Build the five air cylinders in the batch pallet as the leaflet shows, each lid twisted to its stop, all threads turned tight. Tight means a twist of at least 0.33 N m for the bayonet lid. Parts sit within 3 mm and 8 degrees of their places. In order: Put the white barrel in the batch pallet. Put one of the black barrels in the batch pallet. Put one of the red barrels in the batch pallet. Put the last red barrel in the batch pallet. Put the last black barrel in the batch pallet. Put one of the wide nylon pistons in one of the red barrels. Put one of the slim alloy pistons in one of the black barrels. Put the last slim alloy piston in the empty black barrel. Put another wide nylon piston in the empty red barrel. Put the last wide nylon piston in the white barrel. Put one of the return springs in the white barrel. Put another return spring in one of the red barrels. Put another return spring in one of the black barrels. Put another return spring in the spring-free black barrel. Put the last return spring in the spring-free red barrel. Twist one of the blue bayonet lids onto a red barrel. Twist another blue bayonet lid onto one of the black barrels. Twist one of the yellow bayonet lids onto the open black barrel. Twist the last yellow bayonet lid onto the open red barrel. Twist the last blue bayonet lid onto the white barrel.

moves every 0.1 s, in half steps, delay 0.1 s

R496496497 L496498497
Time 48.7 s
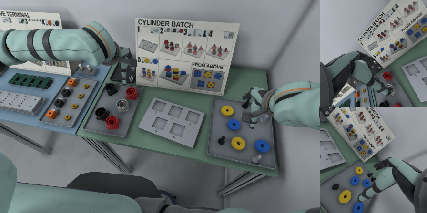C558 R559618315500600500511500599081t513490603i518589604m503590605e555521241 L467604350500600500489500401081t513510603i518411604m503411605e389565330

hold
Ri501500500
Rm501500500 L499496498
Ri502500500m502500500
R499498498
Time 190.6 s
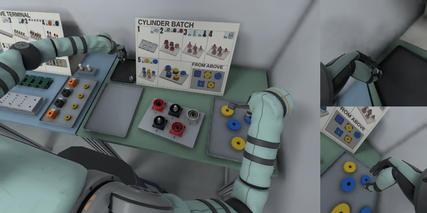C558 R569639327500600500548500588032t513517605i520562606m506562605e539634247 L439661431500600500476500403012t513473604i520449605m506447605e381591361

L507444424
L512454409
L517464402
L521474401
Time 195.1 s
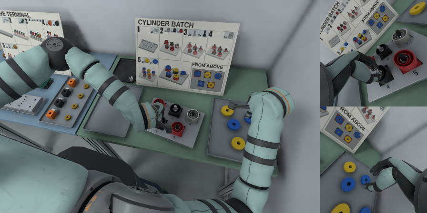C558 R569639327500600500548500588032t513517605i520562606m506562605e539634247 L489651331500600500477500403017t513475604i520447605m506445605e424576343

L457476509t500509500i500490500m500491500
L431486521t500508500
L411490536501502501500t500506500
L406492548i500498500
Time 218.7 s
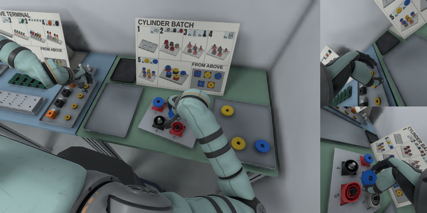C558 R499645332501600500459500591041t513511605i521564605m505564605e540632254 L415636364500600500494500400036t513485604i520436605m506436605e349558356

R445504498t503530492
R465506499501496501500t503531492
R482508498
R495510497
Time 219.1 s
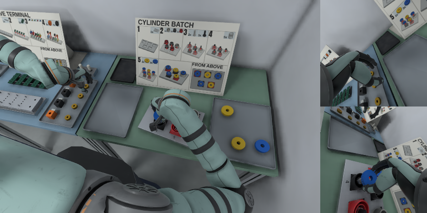C558 R489646332500600500452500588041t513511605i520565605m505564605e538634257 L415636364500600500494500400036t513485604i520436605m506436605e349558356

R500506497
hold
hold
Rt502532491
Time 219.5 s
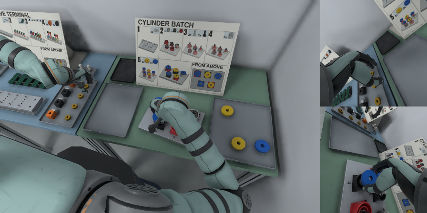C558 R488648331500600500452500588041t513511605i520565605m505564605e537635256 L415636364500600500494500400036t513485604i520436605m506436605e349558355

hold
hold
R501498499
hold
R499498499
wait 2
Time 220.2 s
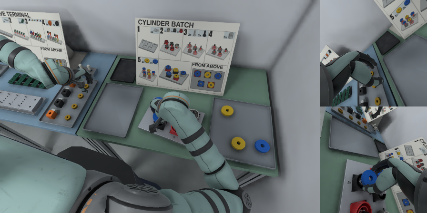C558 R489648332500600500452500588041t513511605i520565605m505564605e537635256 L415636364500600500494500400036t513485604i520436605m506436605e349558355

R499498499
R499502499t501531492
R499504499
R499506499
R499506499
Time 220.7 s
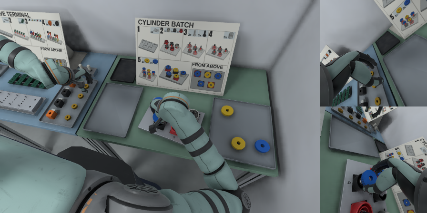C558 R488649332500600500452500588041t512511605i520565605m505564605e536636255 L415636364500600500494500400036t513485604i520436605m506436605e349558355

R499506499
R499508499
R499508499
R500508497
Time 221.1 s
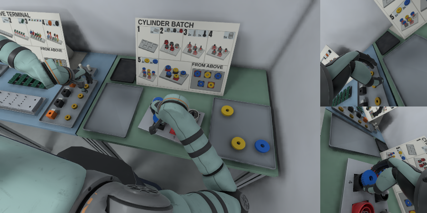C558 R488651332500600500452500588041t512511605i520565605m505564605e535637255 L415636364500600500494500400036t513485604i520436605m506436605e349558355

R500508497
R499506499
R499506499
R499508499
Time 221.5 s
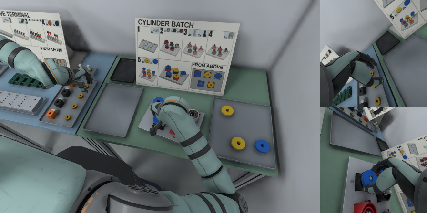C558 R488654332500600500452500588041t512511605i520565605m505564605e534638253 L415636364500600500494500400036t513485604i520436605m506436605e349558355

R499508499
R499504499t503530492
hold
R500500497
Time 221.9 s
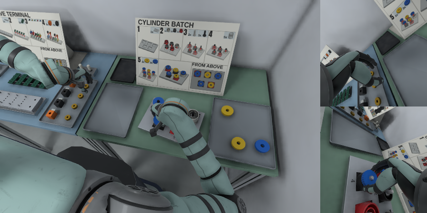C558 R488655332500600501452499588041t512511604i520565605m505564605e534639253 L415636364500600500494500400036t513485604i520436605m506436605e349558356

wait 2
R500500497499538499500e476522497
R500500497499576499500
R500500497500592500500e429548504
R500500497500596500500t504531492m500485495
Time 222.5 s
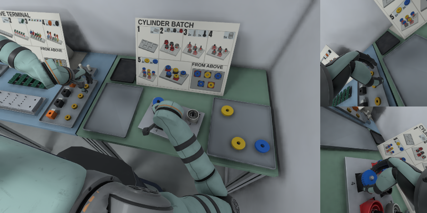C558 R488656332500600500487500599041t511511604i520565605m505564605e524645253 L415636364500600500494500400036t513485604i520436605m506436605e349558355

R500500497500586500500
R500500497501570499500
R502500496500554497500t508529493i498484497
R503500495499544499500t511529493
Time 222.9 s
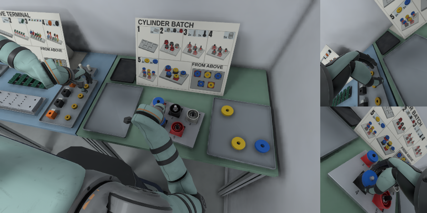C558 R488656332500600501544500590040t507512604i521564605m506565605e504654256 L415637364500600500494500400036t513485604i520436605m506436605e349558356

R503498495500534500500
R502498496500526500500
R503500495499516499500t515526494i496486497m498485496
Rt517525495
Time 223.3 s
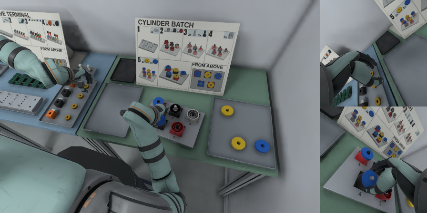C558 R488656332499600501561500579040t504512604i522564605m507565605e496655257 L415637364500600500494500400036t513485604i520436605m506436605e349558356

Rt518525495m498486496
Rt519524495i496487498
R500498494t513518497i497490498m498489497
Rt505506500i499496500m499496500
